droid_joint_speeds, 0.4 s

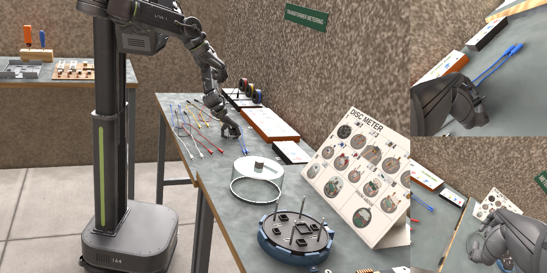R joints 31 109 -39 136 75 -42 36, 393 -345 357, 0 0 -100, 99 17 0, 12, tips 14 22 91, 14 56 91, 5 37 63, -8 34 56, -18 33 50. L joints 42 22 -96 85 3 -62 106, 452 25 -2, 2 -14 -99, -99 -15 0, 12, tips 14 -22 91, 15 -57 91, 6 -36 62, -8 -34 55, -18 -33 50. Torso joints 866. Base. Camera 536 -1633 731, -11 91 -40, 98 16 8

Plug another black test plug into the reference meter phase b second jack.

[0.00, 0.00, 0.00, 0.00, 0.00, 0.00, 0.00, 0.85, 0.000, 0.000, 0.000, 0.000, 0.000, 0.000, 0.000, 0.000, 0.000, 0.000, 0.000, 0.000, 0.000, 0.000, 0.000, -0.02, 0.28, 0.10, 0.33, -0.07, 0.15, 0.11, 0.85, 0.000, 0.000, 0.000, 0.000, 0.000, 0.000, 0.000, 0.000, 0.000, 0.000, 0.000, 0.000, 0.000, 0.000, 0.000, 0.000, 0.000, 0.000, 0.000]
